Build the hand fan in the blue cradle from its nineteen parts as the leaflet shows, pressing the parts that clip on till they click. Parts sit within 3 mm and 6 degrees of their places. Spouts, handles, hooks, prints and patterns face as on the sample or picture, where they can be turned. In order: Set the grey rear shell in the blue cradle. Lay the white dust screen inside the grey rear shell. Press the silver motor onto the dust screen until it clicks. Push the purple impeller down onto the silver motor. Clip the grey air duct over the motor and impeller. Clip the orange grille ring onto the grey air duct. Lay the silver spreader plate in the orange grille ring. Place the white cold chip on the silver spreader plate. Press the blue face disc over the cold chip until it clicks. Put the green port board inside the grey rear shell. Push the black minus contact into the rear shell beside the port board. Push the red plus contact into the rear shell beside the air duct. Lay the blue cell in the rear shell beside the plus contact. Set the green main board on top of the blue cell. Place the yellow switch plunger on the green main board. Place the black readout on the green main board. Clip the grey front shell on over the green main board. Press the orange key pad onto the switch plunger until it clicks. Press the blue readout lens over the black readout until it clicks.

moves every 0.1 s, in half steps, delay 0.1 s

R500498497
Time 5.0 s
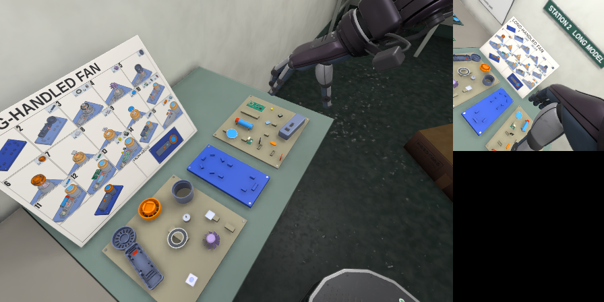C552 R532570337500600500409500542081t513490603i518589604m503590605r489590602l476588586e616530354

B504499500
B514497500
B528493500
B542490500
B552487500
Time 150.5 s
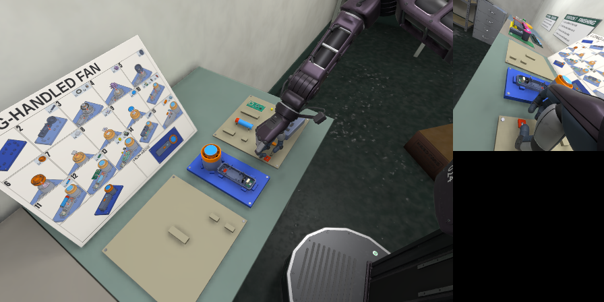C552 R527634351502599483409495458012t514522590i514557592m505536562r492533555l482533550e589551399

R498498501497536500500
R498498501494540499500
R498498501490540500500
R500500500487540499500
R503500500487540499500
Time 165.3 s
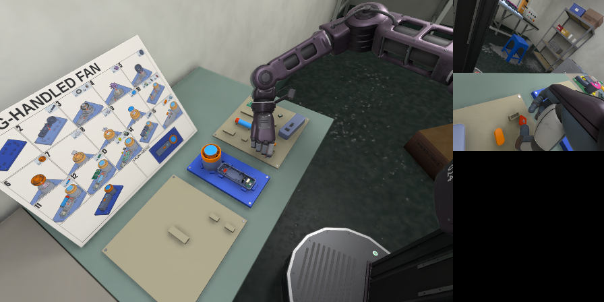C552 R526636356503600496501496400012t514522591i514557592m506537563r492533555l482533550e581569396

R501512494500482507500
R500518497
R500518497501496502500
R500512497
R500504497500500500500
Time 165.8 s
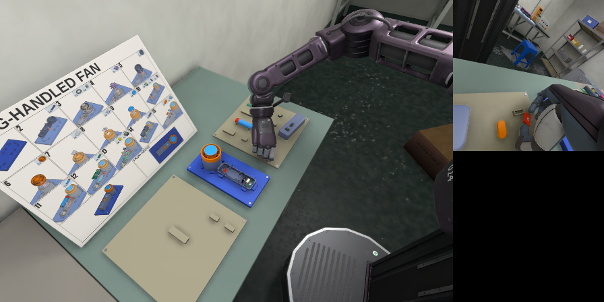C552 R526640356500600496511496401012t514522591i514557592m506537563r492533555l482533550e579572395

hold
hold
Rt501505500i501495500
hold
Ri501495500
Ri500495500
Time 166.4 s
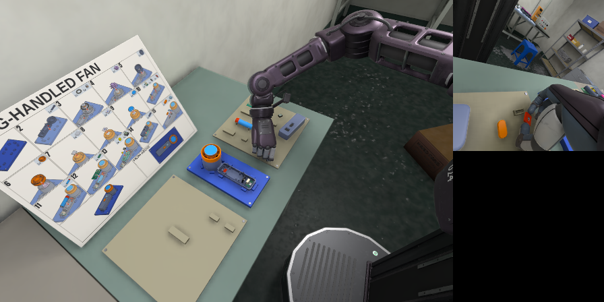C552 R526640356500600496510496401007t515525591i515553592m506537563r492533555l482533550e579572395

Ri500495500
Rt500499499i500499499
Rt500502498i501497498m500500498r500501499l500500498
Rt500503498m500500497r500500497l501500498
hold
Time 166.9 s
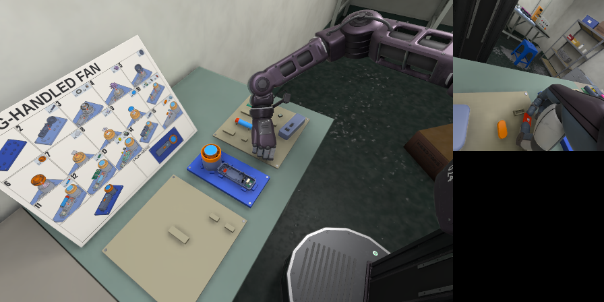C552 R526640356500600496510496401005t515526590i515550591m506537561r492534554l482533549e579572395

Ri500497499m500500497r500500498l501500498
Rr500500498l500500498
Ri500496499m500500497l500500498
Rt500503500r500501498
Rm500500498l500501499
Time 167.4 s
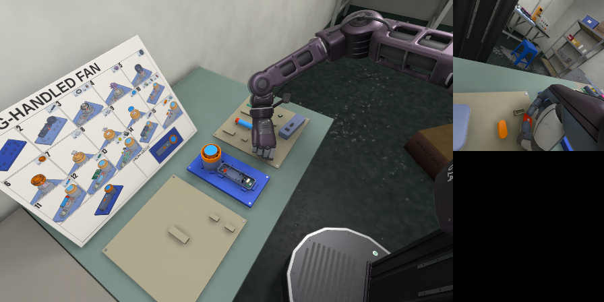C552 R526640356500600496510496401004t515526589i515550592m506537557r492533551l482533546e579572395

R502496499e501490502
R502490499
R502484499500502500500
R502478499498508501500
R502474503495518504500
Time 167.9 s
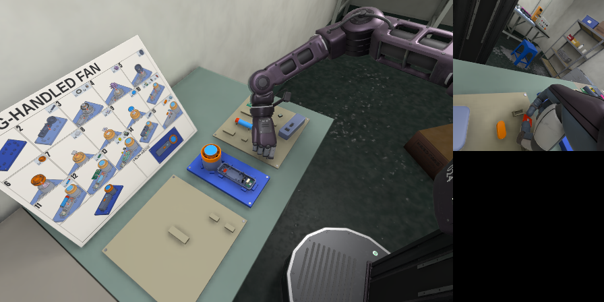C552 R526638356500600496509496401004t515527590i515550592m506537556r492534550l482534545e580570396

R505472514492530506500
R509476526489536508500
R513486538489540508500
R516494545490540510500
R518498549491540512500e572500527
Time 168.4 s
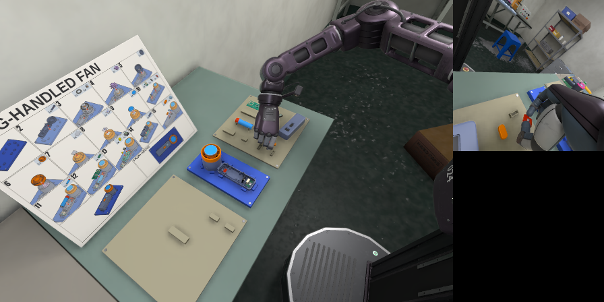C552 R528633362493599489482488402004t515527590i515550592m506537556r492534550l482534545e594570403

R518500549491538512500
R517500550491538512500
R517502550494538512500
R515498548494540512500
R517500547495538511500
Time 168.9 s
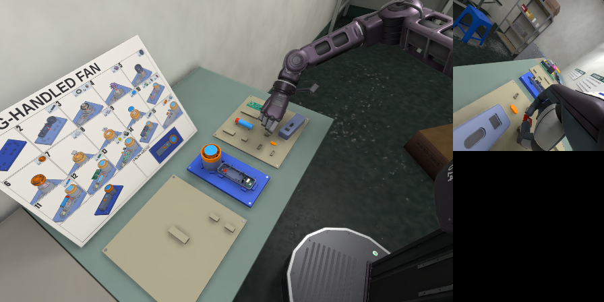C552 R531633374479597487453479414004t515527590i515550592m506537556r492534550l482534545e611571407

R516500545497536512500
R514504537498530511500
R509510523499520508500
R505512511500510503500
R500508503
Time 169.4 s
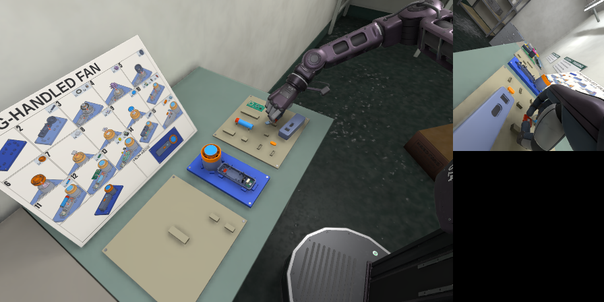C552 R534634384468594491436472429004t515527590i515550592m506537556r492534550l482534545e621572408

R500502500
hold
hold
R499502496507492500500
R498506497512486499500
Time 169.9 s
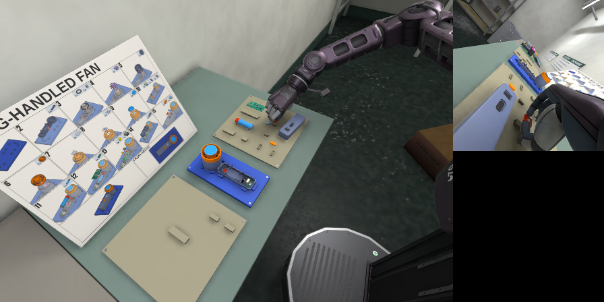C552 R534635384468595492436473428004t515527590i515550592m506537556r492534550l482534545e621572408

R498508497515480497500
R499508498515482497500i501495497r499501499l500501499e483492500
R502510499510488497500e483492500
R500508497e490498500
R500506497
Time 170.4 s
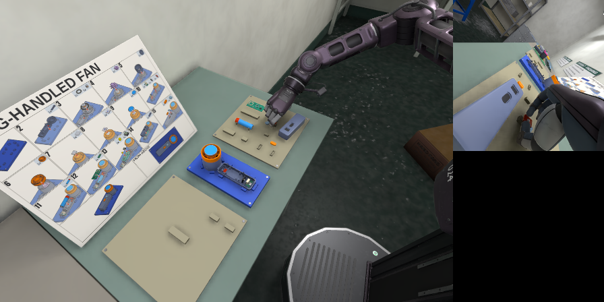C552 R534638384471596498445481419004t515527590i515549592m506537556r491535549l482535545e617571408

hold
hold
Ri501496498
Rt500501500i500499500
Rt500499500i500501500
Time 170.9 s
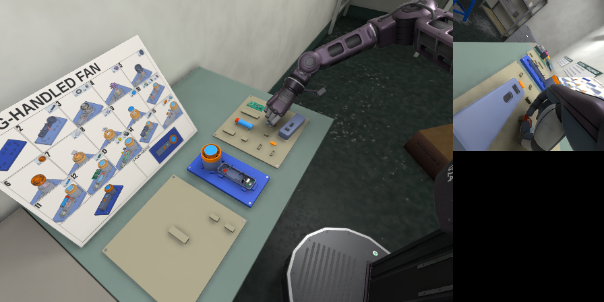C552 R534638384471596498445481419004t515527590i515550592m506537556r491535549l482535545e617572408

Rt500496500i500503500
Rt500495501i500504499
Rt500497500i499505500m500500501r500500501l500500501
Rm500500503l500499502
Rm500500505r500500502l500499503
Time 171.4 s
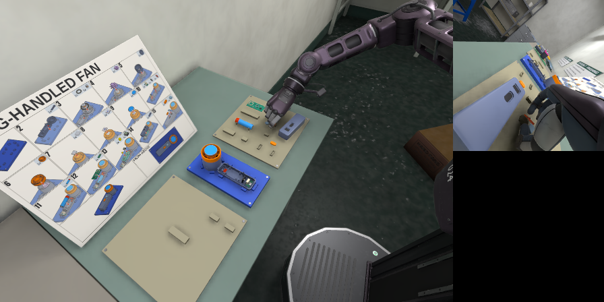C552 R534638384471596498445481419011t515523590i514555592m506537557r491535550l482534545e617572408

R499496498m500500505l500500502
R500490500r500500502l500500501
R500486500499500496500i500501500l500500501
R500486500496500488500r500500502l500500501
R497492500492500479500
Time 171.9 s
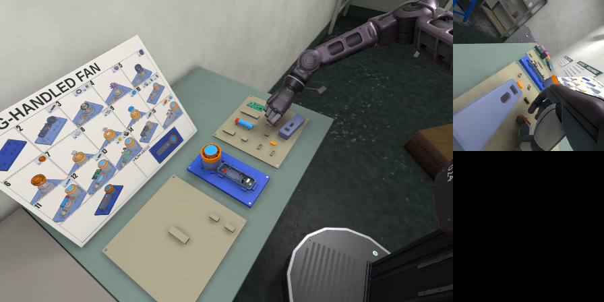C552 R534636384474596496444482419011t515522590i514556592m506537562r491535552l481534548e616571408

R496498501488500469500r500500502l501500501
R494500499486500463500
R496498501486502461500
R496498501486502461500r500499501l500499501
R494498502484502462500e438496486
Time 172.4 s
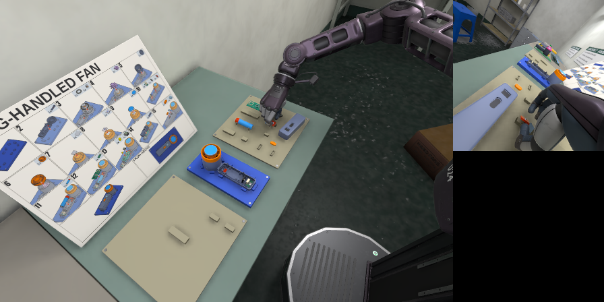C552 R534636385503599485439490421012t515522590i514557592m506537562r491535554l482534549e605570406

R494500502484500462500
R494500502486500463500
R497502502486500463500
R498502501488502469500l501500500
R499502498491502477500
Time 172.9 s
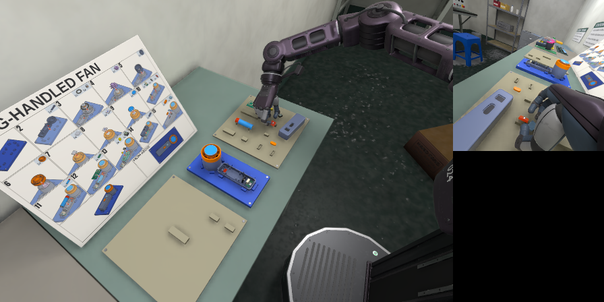C552 R534636385532591472437499422012t515522590i514557592m506537562r491534555l482533550e591572401

R500500497495500489500
R500500497
hold
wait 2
R503494490
R504488482
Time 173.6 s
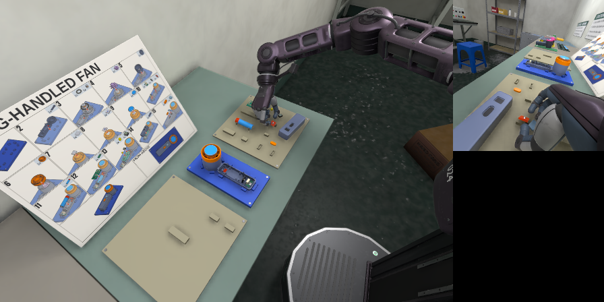C552 R534636385537588470437500422012t515522590i514557592m506537562r491534555l482533550e589573400

R505488474
R505494474
R504502482
R502506493
R501506502
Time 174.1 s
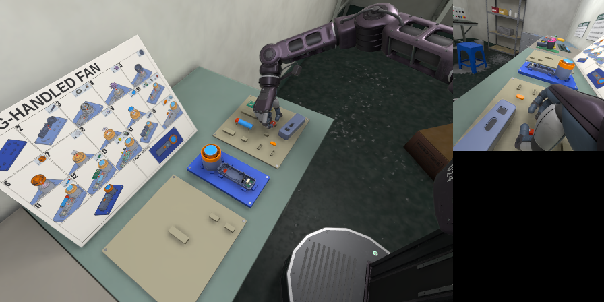C552 R535635381537588470437500422012t515522590i514557592m506537562r491534555l482533550e591572401

R502504503
R504504502
R504504502
hold
hold
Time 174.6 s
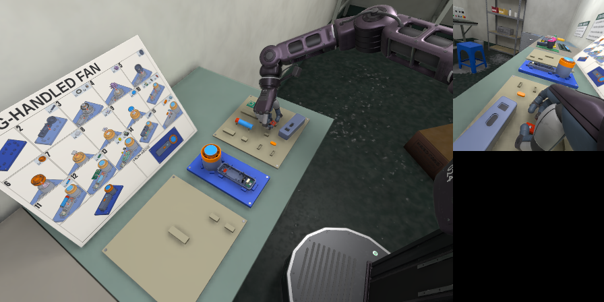C552 R535637382537588470437500422012t515522590i514557592m506537562r491534555l482533550e591572401

R500496503
R498492507
R493492515
R493496518
R494500512
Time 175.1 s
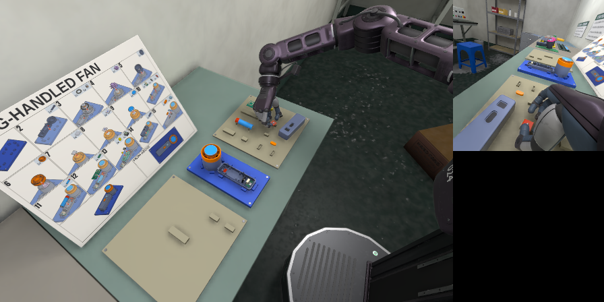C552 R534636384536588470437500422012t515522590i514557592m506537562r491534555l482533550e589573400

hold
hold
hold
R502498499501508502500
R502500499500518503500
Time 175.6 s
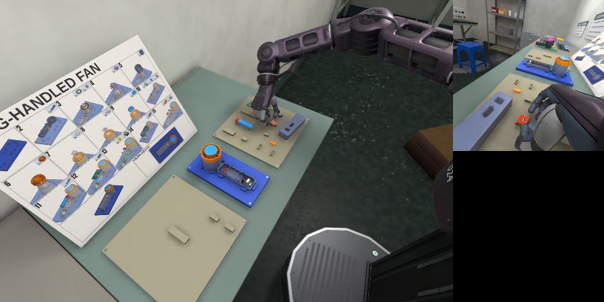C552 R534636385536588470436500423012t515522590i514557592m506537562r491534555l482533550e589573400

R503502500498522504500
R502506499498518504500
R500510497500510503500
R500514497500504500500
hold
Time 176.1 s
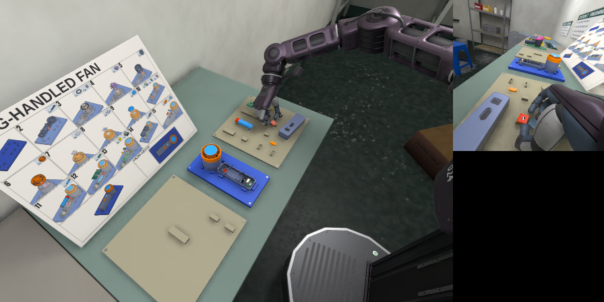C552 R534638385530589465427498432012t515522590i514557592m506537562r491534555l482533550e594574402

hold
hold
hold
R500500497
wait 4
Rt500505501i501495500
hold
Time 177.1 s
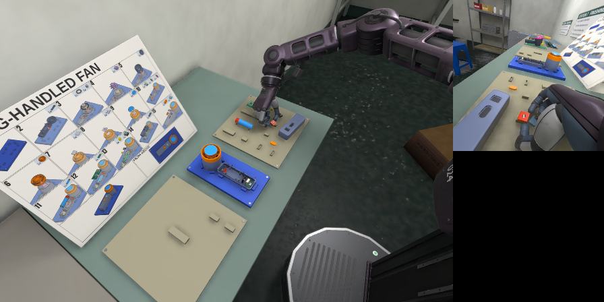C552 R534639385530589465427498432010t515523590i515556592m506537562r491534555l482533550e593574402

Rt500504500i501495500
Ri500495500
Rt500499499i500498499
Rt500502498i500496497m500500499r500500499l500500499
Rt501506496i502493495m500500497r500500498l500500498
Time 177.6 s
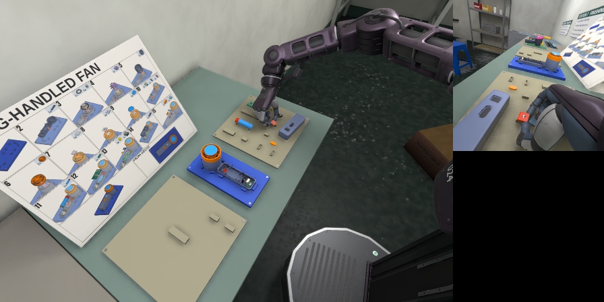C552 R534639385530589465427498432005t514526590i515551591m506537562r491534555l482533550e593574402

Rt501507497
Rt501508497i501493497m500500497r500500498l501500498
Ri500496500m500500497r500500498l501501498
Rt499499503i499500504m499500504r500500503l500500502
Rt499500503i499500503
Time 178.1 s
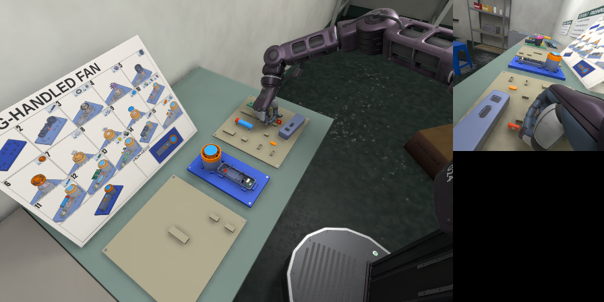C552 R534639385530589465427498432000t515533588i516544590m506537558r492534553l482533547e593574402

Rt499502502i500499502
Rt500503501
Rt500504501
R500498497t500501499
R500500497t501504498i501495497m500500499r500500498l500500499
Rt501507496i501492495m500500497l501500498
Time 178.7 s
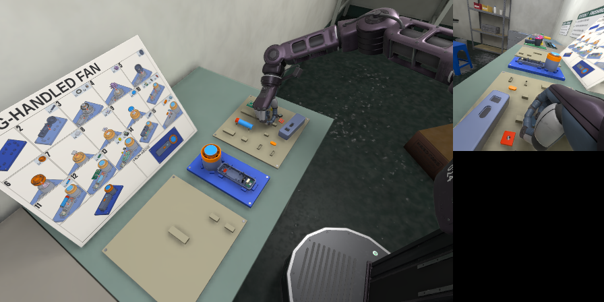C552 R533638385530589465427498432000t515534590i516543592m505537562r492534555l482533550e593574402

Rt501508496i501492495r500500497
Rm500500497l501500498
Rm501500497r500500498l500500498
Rt501503499i499496498r500500498l500500498
R502500499t501501499i499499499m500500497r500500498l500500498
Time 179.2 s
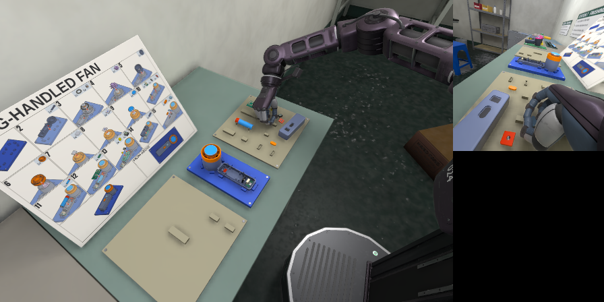C552 R533638385530589465427498432000t514535590i518542591m506537557r492534552l482533546e593574402

Rr500500498l500501498
Rm500500499r500501499l500501499
Rt500504498i500495497m500500501l500501500
Rt501507496i501492495m500501500r500501499
R500500497t501508496m500501499r500501498l500501499
R502496496501500502500t502507497i502493496m500500499r500500499l500500499
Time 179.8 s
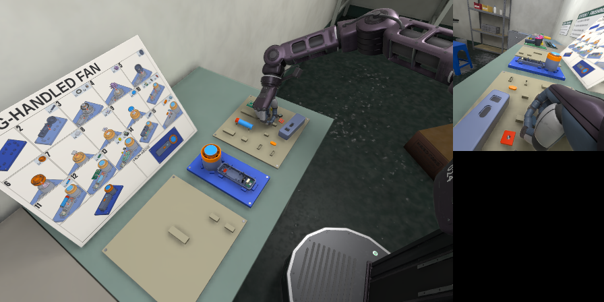C552 R534638386530589465427498432000t514535589i516542591m505537556r492535550l482534545e593574402

R503488498502500503500t501500499i500501498m500500502r500500502l500500501
R507482500506496508500t501492502i499510500m500499506r500499504l500499502
R513484501512492513500t500488502i498513501m500500504r500499503l501499505
R517490500517488520500t500489502m500501503r500500502
R520492500519486523500m500500502r500500502l500499503
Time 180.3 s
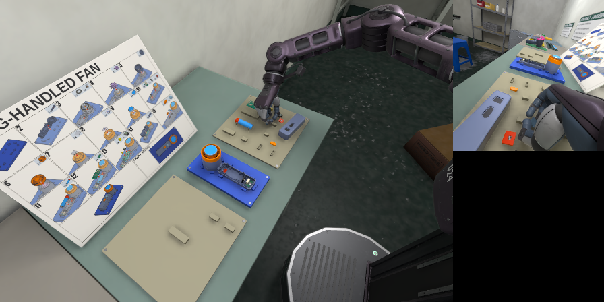C552 R535636386525592471430497429006t514526591i515553591m505537560r492534552l482533548e599571404

R521494502519486526500t500498500i500502500m500499503
R522494503520486527500m500499502r500500502
R522494503520486527500
R521494502517488527500r500500501
R518498501515488524500e542492506
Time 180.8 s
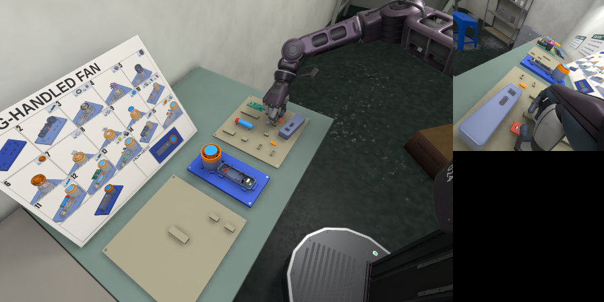C552 R539635388506599489440495421011t514523591i515556592m505536562r492534555l482533550e611569407

R513504501509492516500e522494503
R507506500506496508500e511496502
hold
hold
hold
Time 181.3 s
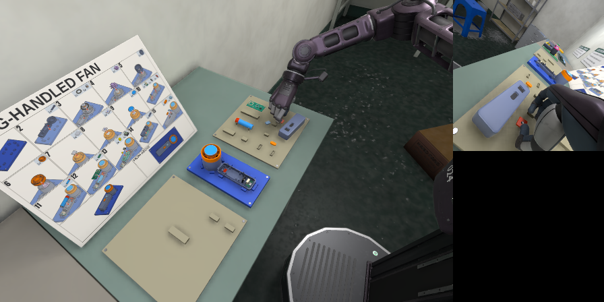C552 R541636388496600495444494417011t514523591i515556592m505536562r492534555l482533550e615568408

R500510497
R500520497
R500522497
R499514498
hold
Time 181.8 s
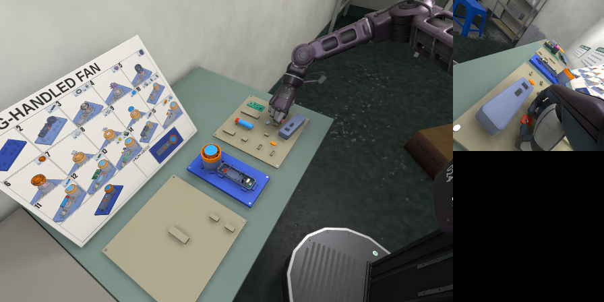C552 R541640388497600495444494418011t514523591i515556592m505536562r492534555l482533550e614570408

hold
Rt500505499i500495500
Rt500505500
Ri500495500
Ri500495500
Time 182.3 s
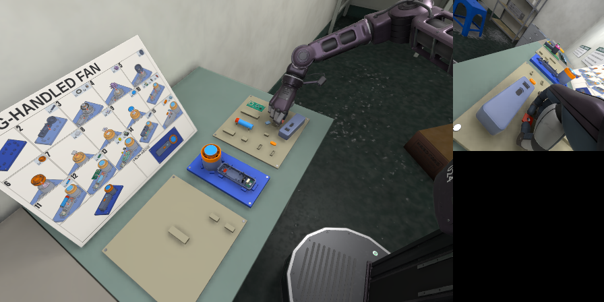C552 R541640388496600495444494417005t514527591i515552592m505536562r492534555l482533550e614570408

R500502500t500497500i500499500
Rt500499498i500498498m500500499
Rt501502498i501497498m500500497r500500498l501501498
hold
Ri501496499m500500497r500500498
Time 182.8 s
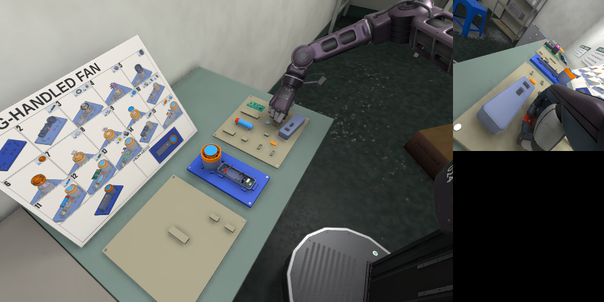C552 R541640388496600495444494417004t515527589i516550591m505536560r492534554l482533548e614570408

Rt500503500i500496499m500500497r500500498l500500498
Rt500503499i500495498r500500498
Rt500504499m500500497r500500498l500500498
R499496498i501495498r500500498l500500498
R499490498m500500497r500500498
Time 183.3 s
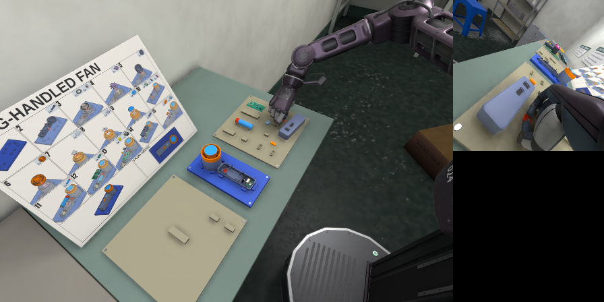C552 R542640388497600495444494417003t515527589i515550591m506537556r492534551l482533546e614570408

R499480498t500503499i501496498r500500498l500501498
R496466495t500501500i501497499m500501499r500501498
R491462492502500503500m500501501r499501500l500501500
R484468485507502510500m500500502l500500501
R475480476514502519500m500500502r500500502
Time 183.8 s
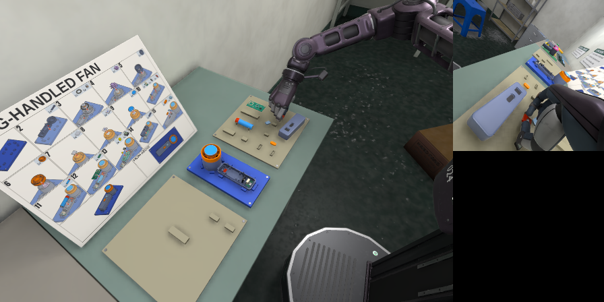C552 R540633387494600497444494418004t515527590i516549592m506537555r491535549l482535544e615567408

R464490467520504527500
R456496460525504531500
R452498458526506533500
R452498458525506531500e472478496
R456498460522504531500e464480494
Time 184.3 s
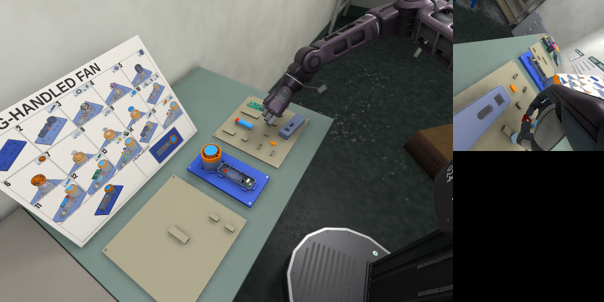C552 R528632380470594517441496419004t515526590i516549592m506537556r492535550l482534545e612565408

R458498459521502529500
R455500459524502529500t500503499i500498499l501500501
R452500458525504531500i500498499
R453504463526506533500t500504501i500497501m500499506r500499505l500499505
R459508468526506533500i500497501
